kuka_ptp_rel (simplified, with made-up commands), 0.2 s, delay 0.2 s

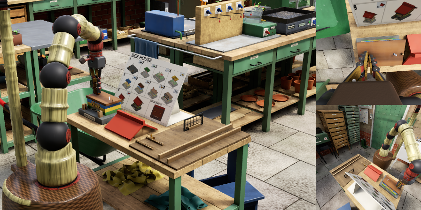R joints -41 17 21 75 0 68 40, 514 414 126, -1 -1 -100, 1 -100 1, 4. Torso joints 53. Base. Camera -760 -1544 952, 60 71 -37, 76 -65 -1

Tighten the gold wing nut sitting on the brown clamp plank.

PTP_REL {A1 -0.01, A2 -0.06, A3 0.01, A4 0.05, A5 0.00, A6 -0.02, A7 0.01}
GRIP(13.7)
